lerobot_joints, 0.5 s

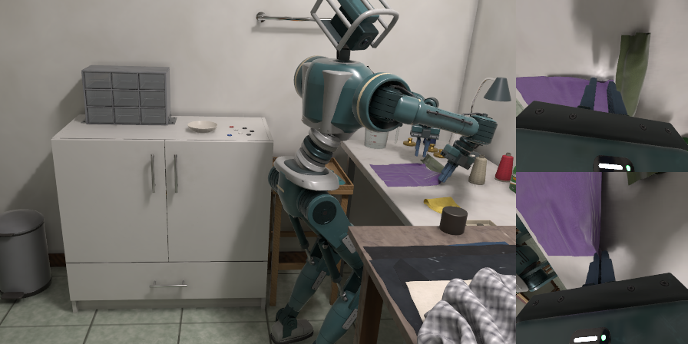R joints 76 24 -94 71 104 -88 -27, 452 -105 790, -42 13 -90, 86 -27 -44, 2. L joints 83 24 -98 75 -90 79 -72, 523 114 813, -6 -2 -100, 83 -55 -4, 20. Torso joints 347. Base. Camera -842 -1400 1416, 36 87 -35, 93 -37 4
{"right_j1.pos": 76.1, "right_j2.pos": 24.1, "right_j3.pos": -94.4, "right_j4.pos": 71.4, "right_j5.pos": 104.4, "right_j6.pos": -87.9, "right_j7.pos": -26.8, "right_grip.pos": 2, "left_j1.pos": 83.2, "left_j2.pos": 24.0, "left_j3.pos": -98.1, "left_j4.pos": 75.2, "left_j5.pos": -89.8, "left_j6.pos": 78.9, "left_j7.pos": -72.1, "left_grip.pos": 19, "t1.pos": 346.9, "forward.pos": 0.0, "left.pos": 0.0, "turn_left.pos": 0.0}

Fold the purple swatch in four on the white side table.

{"right_j1.pos": 76.1, "right_j2.pos": 24.1, "right_j3.pos": -94.4, "right_j4.pos": 71.4, "right_j5.pos": 104.4, "right_j6.pos": -87.9, "right_j7.pos": -26.8, "right_grip.pos": 0, "left_j1.pos": 83.7, "left_j2.pos": 25.0, "left_j3.pos": -99.0, "left_j4.pos": 78.8, "left_j5.pos": -93.5, "left_j6.pos": 77.2, "left_j7.pos": -53.1, "left_grip.pos": 19, "t1.pos": 346.9, "forward.pos": -0.1, "left.pos": 0.0, "turn_left.pos": 0.0}
